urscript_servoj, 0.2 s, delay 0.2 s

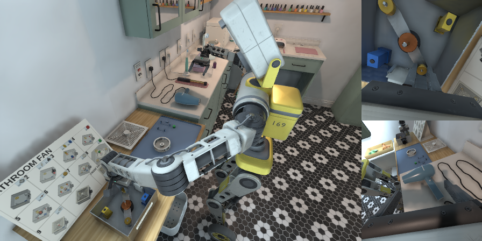R joints 71 72 -68 50 -43 101 -98, 442 -464 241, 14 81 -57, 98 -17 0, 110. L joints 88 59 -115 72 -82 65 105, 481 430 51, 0 0 -100, 100 5 0, 24. Torso joints 459. Base. Camera 101 685 773, 29 -71 -64, -93 -38 0
servoj([1.2439, 1.2599, -1.1817, 0.8724, -0.7495, 1.7566, -1.7091]) # right
rq_move(0) # right
servoj([1.5398, 1.0212, -1.9988, 1.2592, -1.4338, 1.1347, 1.8273]) # left
rq_move(200) # left
set_torso([0.459])
set_base([0.000, 0.000, 0.0000])

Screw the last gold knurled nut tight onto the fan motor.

servoj([1.2456, 1.2600, -1.1815, 0.8726, -0.7498, 1.7578, -1.7074]) # right
servoj([1.5179, 1.0289, -1.9584, 1.2597, -1.4493, 1.1493, 0.9398]) # left
rq_move(214) # left
set_torso([0.458])
set_base([0.000, 0.000, 0.0001])
